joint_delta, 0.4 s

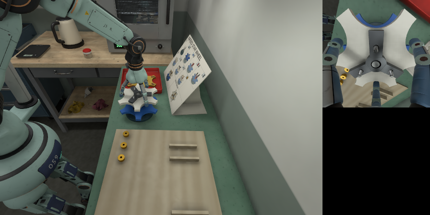R joints -32 29 97 -4 50 31, 439 268 119, 0 -1 -100, 100 6 0, 142, tips 0 -82 147, 71 41 147, -70 41 147. Torso joints 315. Base. Camera 539 -347 631, 2 72 -70, 100 0 3

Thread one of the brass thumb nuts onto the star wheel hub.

R502449477504573437475t500516499i486492500m514492499 B500500500
